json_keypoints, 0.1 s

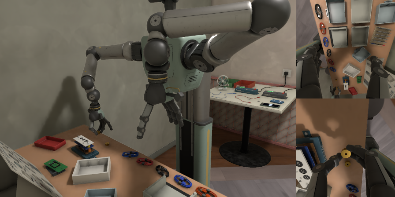R 353 -336 69, -1 -1 -100, -99 -14 1, 16, tips 0 -16 145, 23 11 145, 0 17 147, -23 77 145. L 415 322 349, 1 1 -100, 100 0 1, 126, tips 0 76 145, 23 -74 147, 0 -74 147, -23 -74 147. Base. Camera 812 806 645, -57 -77 -30, -79 61 -5
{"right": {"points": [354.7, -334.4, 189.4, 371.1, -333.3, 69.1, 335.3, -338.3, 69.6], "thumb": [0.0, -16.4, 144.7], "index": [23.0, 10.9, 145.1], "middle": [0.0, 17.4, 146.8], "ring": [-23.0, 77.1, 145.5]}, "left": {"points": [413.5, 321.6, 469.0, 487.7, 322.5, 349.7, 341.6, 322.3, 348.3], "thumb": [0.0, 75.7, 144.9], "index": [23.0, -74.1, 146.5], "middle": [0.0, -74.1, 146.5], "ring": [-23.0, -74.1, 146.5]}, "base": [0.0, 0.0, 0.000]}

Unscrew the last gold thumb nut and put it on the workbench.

{"right": {"points": [354.3, -334.3, 162.6, 363.7, -334.1, 42.4, 342.2, -337.2, 42.7], "thumb": [0.0, -6.6, 140.8], "index": [23.0, 6.5, 143.5], "middle": [0.0, 5.8, 142.9], "ring": [-23.0, 77.7, 144.7]}, "left": {"points": [413.4, 321.7, 468.8, 487.7, 322.4, 349.6, 341.6, 322.2, 348.1]}, "base": [0.1, 0.1, 0.000]}
